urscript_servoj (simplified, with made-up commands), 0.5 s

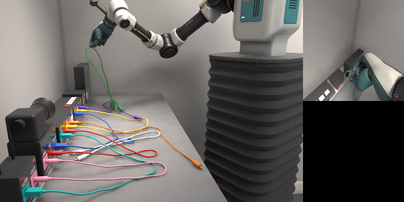R joints 17 49 107 8 -104 107, 456 -560 1069, 46 -8 -88, -18 -98 0, 0, tips 17 43 107, 19 54 109, 7 45 63, -10 43 56, -22 42 51. Torso joints 384. Base. Camera 915 535 1132, -57 -78 -26, -81 59 0
servoj([0.3049, 0.8581, 1.8588, 0.1410, -1.8078, 1.8661])
rq_move(255)
set_thumb([0.017, 0.043, 0.107])
set_index([0.019, 0.054, 0.109])
set_middle([0.007, 0.045, 0.063])
set_ring([-0.010, 0.043, 0.056])
set_little([-0.022, 0.042, 0.051])
set_torso([0.384])
set_base([0.000, 0.000, 0.0000])

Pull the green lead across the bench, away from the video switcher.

servoj([0.3331, 0.9406, 1.8454, 0.3122, -1.7938, 1.6025])
set_thumb([0.024, 0.072, 0.077])
set_index([0.028, 0.022, 0.077])
